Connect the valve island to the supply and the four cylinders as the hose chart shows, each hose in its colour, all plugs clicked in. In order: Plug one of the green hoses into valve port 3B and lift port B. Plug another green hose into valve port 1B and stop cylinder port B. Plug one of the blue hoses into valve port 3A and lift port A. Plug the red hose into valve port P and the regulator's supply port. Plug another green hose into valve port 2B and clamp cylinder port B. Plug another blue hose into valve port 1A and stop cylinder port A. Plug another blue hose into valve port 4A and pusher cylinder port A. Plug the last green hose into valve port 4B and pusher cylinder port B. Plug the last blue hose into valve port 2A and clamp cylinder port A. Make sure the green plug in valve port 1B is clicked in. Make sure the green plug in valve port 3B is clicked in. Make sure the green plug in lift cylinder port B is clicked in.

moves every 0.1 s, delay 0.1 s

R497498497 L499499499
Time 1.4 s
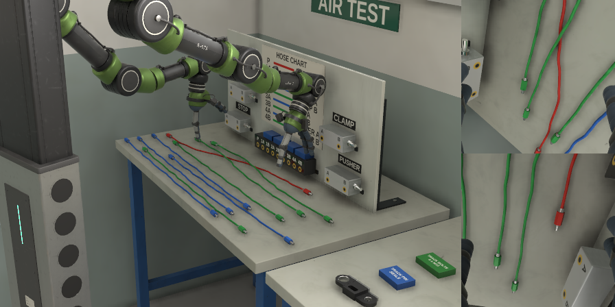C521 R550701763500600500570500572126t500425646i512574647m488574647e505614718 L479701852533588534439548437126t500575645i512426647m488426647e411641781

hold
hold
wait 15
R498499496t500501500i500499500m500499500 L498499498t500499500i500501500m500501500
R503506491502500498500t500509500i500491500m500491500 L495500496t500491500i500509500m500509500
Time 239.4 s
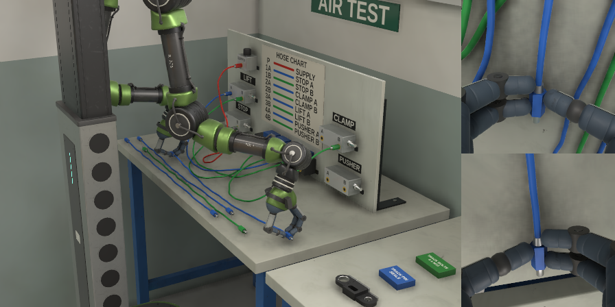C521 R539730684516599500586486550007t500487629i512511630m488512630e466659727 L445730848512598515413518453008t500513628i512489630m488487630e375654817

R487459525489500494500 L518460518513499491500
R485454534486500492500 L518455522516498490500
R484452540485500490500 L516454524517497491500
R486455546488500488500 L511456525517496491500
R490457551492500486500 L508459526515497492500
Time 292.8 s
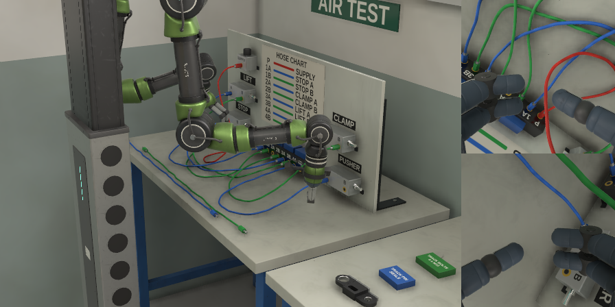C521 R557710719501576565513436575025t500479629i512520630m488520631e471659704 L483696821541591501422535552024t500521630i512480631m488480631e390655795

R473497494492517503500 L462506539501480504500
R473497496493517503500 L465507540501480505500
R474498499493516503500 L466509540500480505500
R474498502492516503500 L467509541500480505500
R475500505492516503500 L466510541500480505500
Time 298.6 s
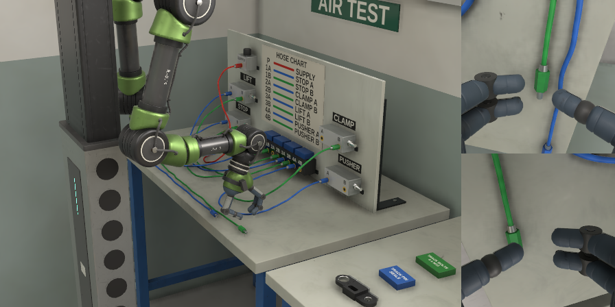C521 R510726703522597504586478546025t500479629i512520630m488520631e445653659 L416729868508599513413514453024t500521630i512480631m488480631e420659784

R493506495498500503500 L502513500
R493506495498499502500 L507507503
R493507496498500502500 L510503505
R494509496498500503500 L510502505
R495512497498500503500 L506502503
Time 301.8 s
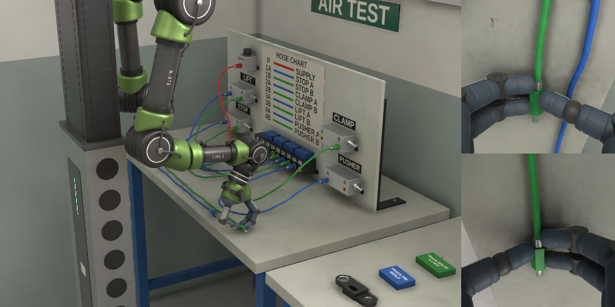C521 R507733701515599500587487547006t500488629i512510630m488512631e447654660 L418733869504599511412509453004t500509626i512489631m488487631e421658787

R509479501503500493500t500507496i500495497m500493496 L505472496503500502500
R516473504502501490500 L510461493508500504500
R522468505501501487500t500508495i500494497m500492496 L515452490512501506500t500490494i500511493m500512493
R527467506499500484500 L520445487515503507500t500488492i500512492m500513492
R529468505498498484500t500508495i500493496m500491495 L523443485515506507500t500487491i500514491m500515491
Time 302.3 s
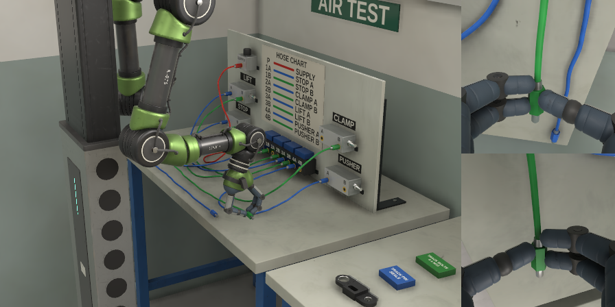C521 R514721703530595502584473546005t500489628i512510631m488512631e445653658 L423716866498597523411508456004t500509626i512489631m488487631e420659777

R530473505496494486500 L526445483511510505500t500486490
R530477504495489488500t500509495i500492496 L529449482507514503500
R530482504494485491500 L531455481504517501500
R531484503494482494500t500510494i500491495m500490494 L531462479503519499500
R531485502494480497500 L531468478502521498500
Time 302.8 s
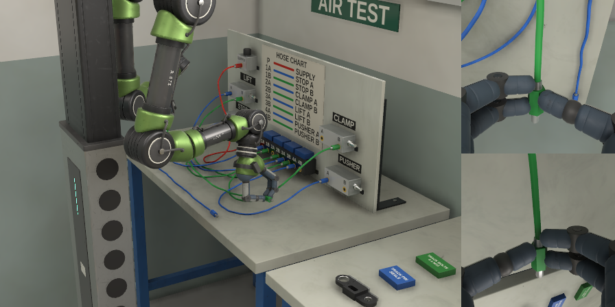C521 R529711705545589503568464564004t500490628i512510631m488512631e449654660 L437693858501594535403509479003t500509626i512489631m488487631e415659768

R531485501495479500500 L529473476501521498500
R530485500496478502500t500511493i500490494m500489493 L529477475501521499500
R530485500497478504500 L529480475500520499500
R530485500498478506500t500512493i500489494m500488493 L530484475500520499500
R529486501499478507500 L531487474499520499500
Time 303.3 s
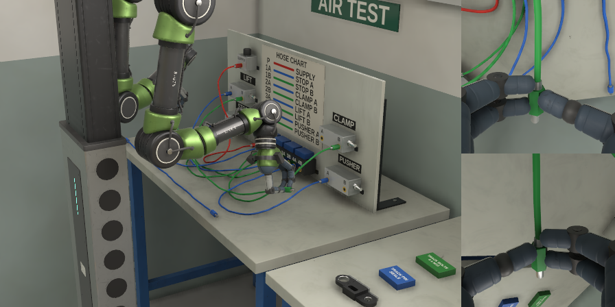C521 R541705706540591511547469583004t500491627i512510631m488512631e455657668 L449685848512593534401510506003t500509626i512489631m488487631e410658763

R529488502500478508500t500512492i500489493m500487492 L533490473499520499500
R528490502500479509500 L535493472499520499500
R528492503501479509500t500512491i500487492m500486491 L538496470499520499500
R526495503502479508500 L541499469499520499500
R525498504503479506500t500513491m500485491 L543501468499520499500
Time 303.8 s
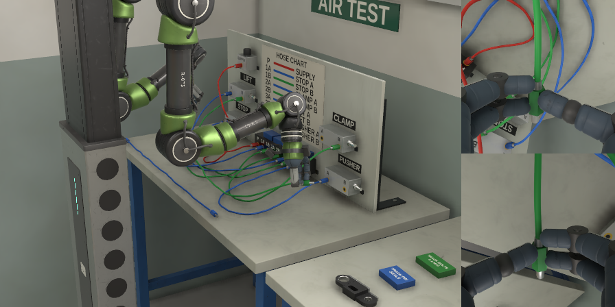C521 R555701708520595524519472594003t500491627i512510631m488512632e468659677 L467682835522593528408511538003t500509626i512489631m488487631e405657765

R523500505504480505500 L545504468498519499500
R521502506505481504500t500514490i500486491m500484490 L547507468498519499500
R519504507505481503500 L548509469498518500500
R517506508505481503500 L549512469498518502500
R515508509504482503500 L549514469497518503500
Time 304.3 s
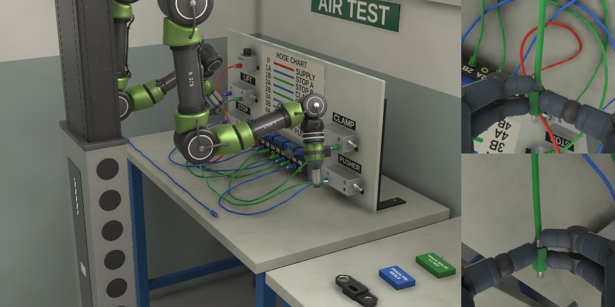C521 R563703711507594533496467594003t500491627i512510631m488512632e478659681 L486685822528594520420511559003t500509626i512489631m488487631e408658772

R514508510504482503500 L550517469497518504500
R513509510504483502500 L550519470497517503500
R511509512504483502500 L549522472496517503500
R508510513503483502500 L548525473495516503500
R506510515503483502500 L547528474494516505500
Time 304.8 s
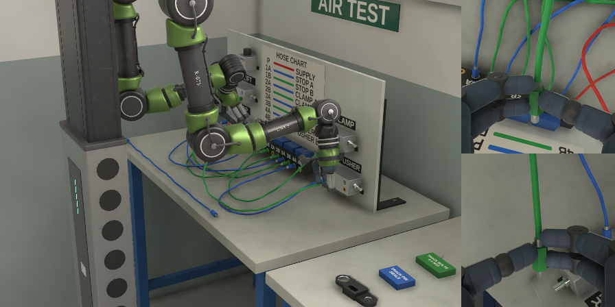C521 R568707716493592539473461588003t500491627i512510631m488512632e485658683 L508694810525596508437510577003t500509626i512489631m488487631e422659776

R505511517503484502500 L547531475493515507500
R506512519502486502500 L547534476493515509500
R506514521502487502500 L547537477492513510500
R508516523501490502500 L547539477493510510500
R509517525501492501500 L546540478494507508500
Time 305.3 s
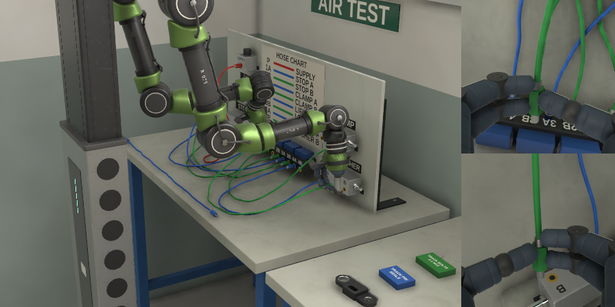C521 R571713724481590539457457579003t500491627i512510631m488512632e492656687 L528710799512599494453511587003t500509626i512489631m488487631e444656778

R511517524 L543538479496504506500
R511517523 L538535481
R510514519 L530528484499501501500
R507511515 L522521488499500500500
R505507509 L514513492
